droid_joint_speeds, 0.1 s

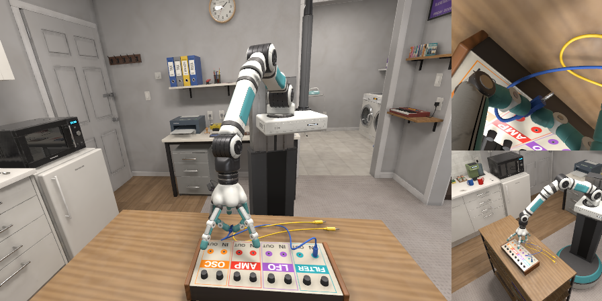R joints 33 56 76 8 35 -106, 659 -361 73, 23 -5 -97, 39 92 4, 71, tips 0 -7 130, 112 -36 129, 5 13 133, -65 89 133, -110 -36 130. Torso joints 788. Base. Camera 1172 -397 505, -94 7 -33, 10 99 -7

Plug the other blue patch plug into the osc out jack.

[0.00, 0.00, 0.00, 0.00, 0.00, 0.00, 0.64, 0.000, 0.000, 0.000, 0.000, 0.000, 0.000, 0.000, 0.000, 0.000, 0.000, 0.000, 0.000, 0.000, 0.000, 0.000, 0.000, 0.000, 0.000, 0.00]
